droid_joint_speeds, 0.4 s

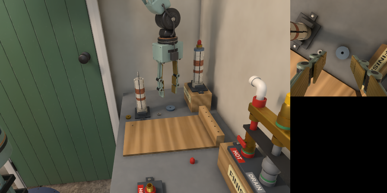R joints -18 58 88 0 36 -98, 857 264 116, -2 -1 -100, 90 44 -2, 64. Torso joints 220. Base. Camera 737 -580 534, 0 89 -46, 100 -5 -9

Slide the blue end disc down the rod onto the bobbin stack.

[0.00, 0.13, -0.10, 0.02, -0.03, -0.17, 0.64, 0.000, 0.000, 0.000, 0.000]
